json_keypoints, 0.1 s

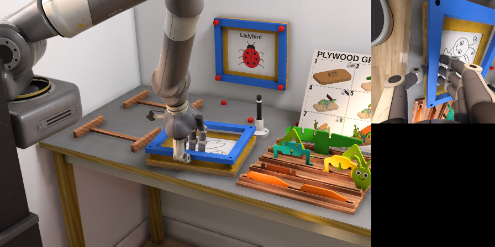R 518 -110 63, 33 9 -94, 91 22 35, 22, tips 0 -25 175, 30 20 178, 0 20 178, -30 20 178. Base. Camera -669 -1002 826, 73 55 -41, 58 -81 -6
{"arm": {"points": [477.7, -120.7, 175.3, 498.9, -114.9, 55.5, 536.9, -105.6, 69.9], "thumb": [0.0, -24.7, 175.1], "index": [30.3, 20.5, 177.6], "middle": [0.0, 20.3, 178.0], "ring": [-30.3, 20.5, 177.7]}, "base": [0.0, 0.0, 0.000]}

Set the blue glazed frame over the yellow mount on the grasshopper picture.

{"arm": {"points": [477.2, -121.0, 163.9, 505.8, -113.5, 46.8, 530.6, -107.4, 56.4], "thumb": [0.0, -0.5, 164.8], "index": [30.3, 7.6, 172.8], "middle": [0.0, 5.5, 173.0], "ring": [-30.3, 7.6, 172.9]}, "base": [0.1, 0.0, 0.000]}
